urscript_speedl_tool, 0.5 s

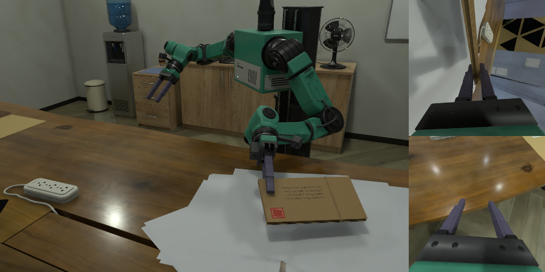R -215 356 1282, -55 69 -47, -65 1 76, 56. L 140 404 641, -8 43 -90, 7 -90 -43, 13. Camera 485, -1 38 92, 100 2 0

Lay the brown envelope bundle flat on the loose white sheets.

speedl(in_tool([0.000, 0.000, 0.000, 0.00, 0.00, 0.00]), a=5) # right
rq_move(76) # right
speedl(in_tool([0.034, -0.034, 0.047, 0.03, 0.12, -0.01]), a=5) # left
rq_move(255) # left
